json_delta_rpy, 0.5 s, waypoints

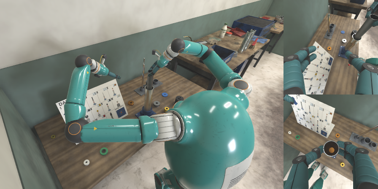R 422 62 407, 40 37 -84, 70 -72 2, 29, tips 0 -23 145, 12 23 146, -12 23 146. L 493 289 410, 36 -65 -67, -87 -49 0, 76, tips 0 47 146, 12 -46 147, -12 -46 147. Base. Camera -243 507 921, 65 -38 -66, -47 -88 5

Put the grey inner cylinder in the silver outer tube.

{"right": {"position": {"x": -2.4, "y": -0.4, "z": -83.3}, "rotation": {"roll": -0.4, "pitch": 0.3, "yaw": 0.0}, "grip": 0.12, "thumb": {"thumb_x": 0.0, "thumb_y": 23.2, "thumb_z": -9.1}, "index": {"index_x": 0.0, "index_y": -18.4, "index_z": -6.1}, "middle": {"middle_x": 0.0, "middle_y": -20.3, "middle_z": -7.4}}, "left": {"position": {"x": -0.3, "y": 0.1, "z": 0.2}, "thumb": {"thumb_x": 0.0, "thumb_y": 0.4, "thumb_z": 0.0}, "index": {"index_x": 0.0, "index_y": -0.9, "index_z": -0.1}, "middle": {"middle_x": 0.0, "middle_y": 0.2, "middle_z": 0.0}}}
